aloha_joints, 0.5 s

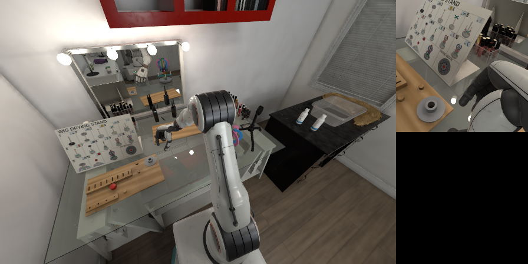R joints 3 32 102 49 53 -88, 646 159 117, -23 36 -90, 83 55 1, 30, tips 21 31 176, 22 102 178, 9 62 105, -14 57 93, -30 56 85. Torso joints 487. Base. Camera 19 128 802, 68 -25 -69, -34 -94 0
[0.044, 0.559, 1.775, 0.864, 0.920, -1.540, 0.22, 0.021, 0.031, 0.176, 0.022, 0.102, 0.178, 0.009, 0.062, 0.105, -0.014, 0.057, 0.093, -0.030, 0.056, 0.085, 0.487, 0.000, 0.000, 0.000]

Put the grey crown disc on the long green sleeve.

[-0.064, 0.667, 1.764, 1.083, 0.826, -1.562, 0.22, 0.021, 0.031, 0.176, 0.021, 0.102, 0.178, 0.009, 0.062, 0.105, -0.014, 0.057, 0.093, -0.030, 0.055, 0.084, 0.487, 0.000, 0.000, 0.000]
